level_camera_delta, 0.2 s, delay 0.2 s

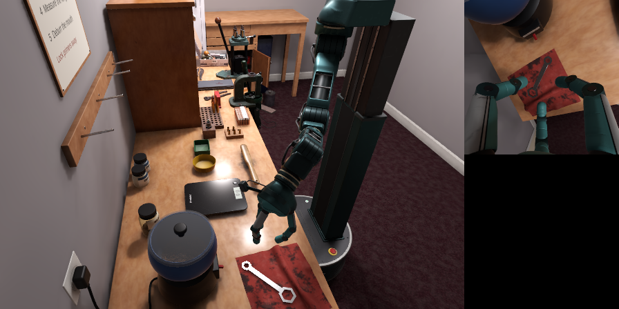R 91 643 493, -21 96 -19, 68 28 68, 54, tips 0 -36 152, 31 18 152, -30 18 152. Camera 796, 0 61 79, 100 0 0

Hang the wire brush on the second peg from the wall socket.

R473484598511520494501t500500500i501500500m499500500
